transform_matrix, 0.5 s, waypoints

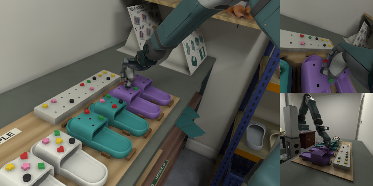R -78 -657 72, 12 -7 -99, -41 -91 2, 4, tips 18 32 106, 18 59 108, 7 44 67. Base. Camera 496 -75 518, -66 -57 -50, -71 68 16
matrix: 0.906 -0.405 0.119 -0.078 -0.399 -0.914 -0.073 -0.657 0.139 0.019 -0.990 0.072; gripper: 0.004; thumb: 0.018 0.032 0.106; index: 0.018 0.059 0.108; middle: 0.007 0.044 0.067
base: 0.000 0.000 0.000

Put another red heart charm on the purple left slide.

matrix: 0.906 -0.407 0.114 -0.078 -0.401 -0.913 -0.071 -0.657 0.133 0.019 -0.991 0.072; gripper: 0.016; thumb: 0.017 0.025 0.106; index: 0.017 0.067 0.107; middle: 0.007 0.044 0.071
base: 0.000 0.000 0.001
